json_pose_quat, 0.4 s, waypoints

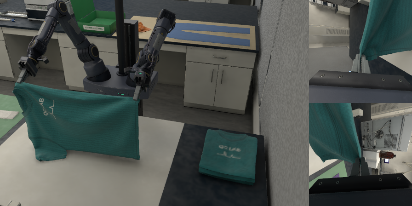R 627 -300 381, 88 0 -47, 47 1 88, 3. L 626 316 381, 88 0 -48, -48 0 -88, 3. Base. Camera 1791 718 1128, -82 -22 -53, -26 97 0
{"right": {"position": [0.627, -0.300, 0.381], "rotation": [0.364, 0.604, 0.609, 0.362], "gripper": 0.003}, "left": {"position": [0.626, 0.316, 0.381], "rotation": [0.362, -0.607, 0.608, -0.362], "gripper": 0.003}, "base": [0.000, 0.000, 0.000]}

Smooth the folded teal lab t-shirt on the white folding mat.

{"right": {"position": [0.607, -0.302, 0.358], "rotation": [0.358, 0.609, 0.610, 0.358], "gripper": 0.002}, "left": {"position": [0.606, 0.315, 0.358], "rotation": [0.357, -0.608, 0.611, -0.359], "gripper": 0.001}}
